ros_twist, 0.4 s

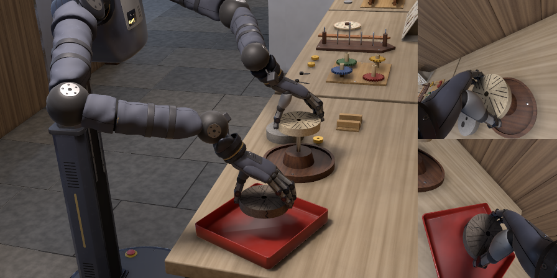R 551 -399 80, -1 0 -100, 99 15 -1, 96, tips 15 -9 123, 22 115 119, 4 114 120, -12 111 120, -28 108 100. L 592 -83 135, 0 0 -100, -91 -41 0, 96, tips 15 8 124, 21 -116 118, 4 -115 120, -13 -110 120, -28 -107 100. Camera 788 -1635 859, -25 86 -44, 97 24 -6

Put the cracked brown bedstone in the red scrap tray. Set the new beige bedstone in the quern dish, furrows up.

right_twist: {linear: {x: 0.001, y: -0.003, z: -0.042}, angular: {x: 0.00, y: 0.00, z: 0.00}}
right_gripper: {position: 0.093}
right_thumb: {thumb_x: 0.000, thumb_y: 0.000, thumb_z: 0.000}
right_index: {index_x: -0.003, index_y: -0.002, index_z: 0.001}
right_middle: {middle_x: 0.000, middle_y: 0.000, middle_z: 0.000}
right_ring: {ring_x: 0.000, ring_y: 0.000, ring_z: 0.000}
right_little: {little_x: 0.000, little_y: 0.000, little_z: 0.000}
left_twist: {linear: {x: 0.001, y: 0.000, z: 0.000}, angular: {x: 0.00, y: 0.00, z: 0.00}}
left_gripper: {position: 0.094}
left_thumb: {thumb_x: -0.001, thumb_y: 0.003, thumb_z: 0.000}
left_index: {index_x: 0.000, index_y: 0.000, index_z: 0.000}
left_middle: {middle_x: 0.000, middle_y: 0.000, middle_z: 0.000}
left_ring: {ring_x: -0.003, ring_y: -0.002, ring_z: -0.001}
left_little: {little_x: 0.000, little_y: 0.000, little_z: 0.000}
